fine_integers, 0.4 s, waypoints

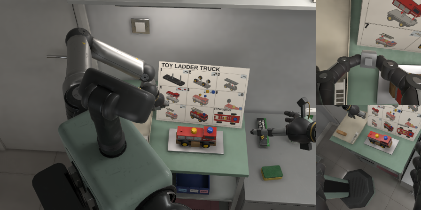R 549 -107 511, -9 78 -61, 97 -8 -24, 126, tips 0 -75 145, 23 74 147, 0 74 147, -23 74 147. L 457 431 141, 32 24 -91, 77 -63 11, 15, tips 0 17 144, 23 -82 143, 0 -16 146, -23 -84 143. Base. Camera -109 -486 1443, 34 54 -77, 83 -56 -3
54916,-10711,51146,-17839,-14636,-6141,12610,0,-7530,14509,2303,7362,14675,0,7362,14675,-2303,7362,14675,45736,43058,14102,-26973,-13164,-6235,1536,0,1729,14399,2303,-8232,14344,0,-1577,14600,-2303,-8398,14312,0,0,0

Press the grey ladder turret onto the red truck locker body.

54925,-10772,51132,-17830,-14637,-6161,12610,0,-7528,14510,2303,7360,14675,0,7360,14675,-2303,7360,14675,48010,32108,14172,-27122,-12622,-4885,47,0,-439,13377,2303,-7744,14546,0,1734,12741,-2303,-8813,14031,-5,11,-4
